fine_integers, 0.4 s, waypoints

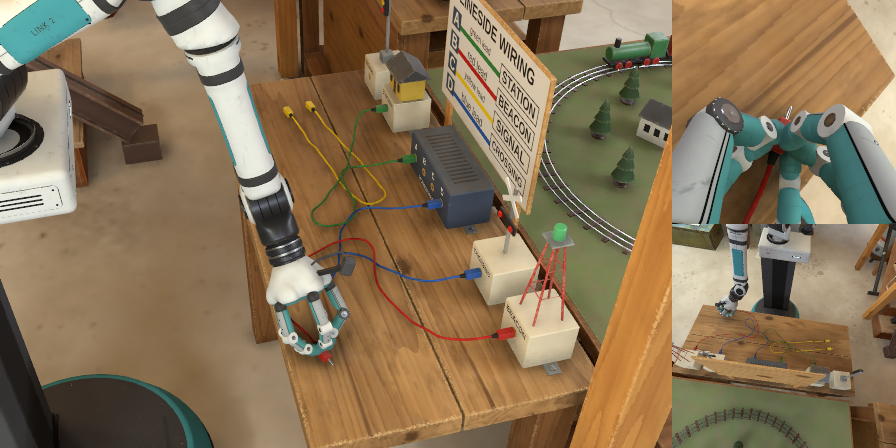R 493 -305 22, 18 -59 -79, -98 -3 -20, 7, tips 0 -11 139, 6 -3 136, 6 7 138, -3 13 140, -12 -10 141. Base. Camera 293 -1123 997, 20 73 -65, 96 -27 0
49269,-30474,2160,18906,-19503,8338,686,0,-1121,13943,583,-269,13643,582,749,13840,-312,1323,14002,-1194,-985,14093,0,0,0

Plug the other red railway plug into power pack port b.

49251,-30443,2361,18902,-19502,8342,0,0,146,13039,-999,320,12301,-803,-1055,12099,788,-1077,12002,1206,615,11893,-4,7,0
